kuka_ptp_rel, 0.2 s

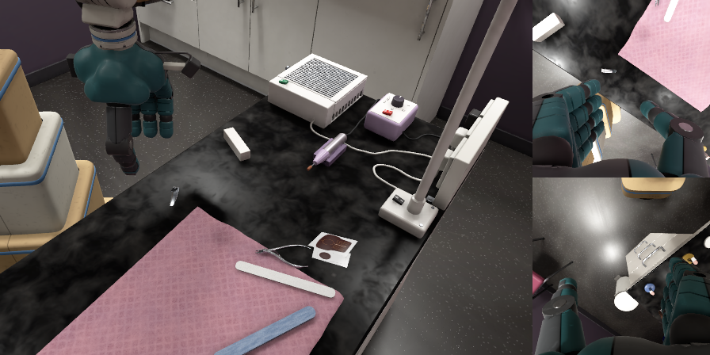R joints 51 13 53 15 -102 -83, 661 -241 967, 0 0 -100, 0 100 0, 156, tips 0 -96 181, 43 93 184, 14 93 184, -14 93 184, -43 93 184. L joints -8 45 121 -134 104 13, 324 404 928, 1 0 -100, 99 -12 1, 69, tips 0 49 180, 43 -46 184, 14 -46 184, -14 -46 184, -43 -46 184. Torso joints 642. Camera 896 525 1389, -71 13 -69, 13 99 6

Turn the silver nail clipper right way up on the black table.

END
